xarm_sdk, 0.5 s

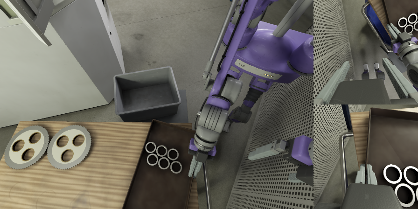R 676 -75 799, 60 16 -78, 26 -97 0, 4. L 590 51 1012, 0 0 -100, 0 -100 0, 80. Camera 753 -148 1402, -37 -28 -89, -53 85 -5
right.set_servo_cartesian([676.3, -75.1, 799.4, 179.9, -38.3, 15.1])
right.set_gripper_position(38)
left.set_servo_cartesian([589.9, 51.4, 1011.9, 180.0, -0.1, 0.0])
left.set_gripper_position(850)

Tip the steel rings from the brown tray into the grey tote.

right.set_servo_cartesian([678.4, -79.0, 823.0, 188.6, -37.8, 9.7])
right.set_gripper_position(0)
left.set_servo_cartesian([590.7, 50.9, 1011.5, 180.0, 0.0, 0.0])
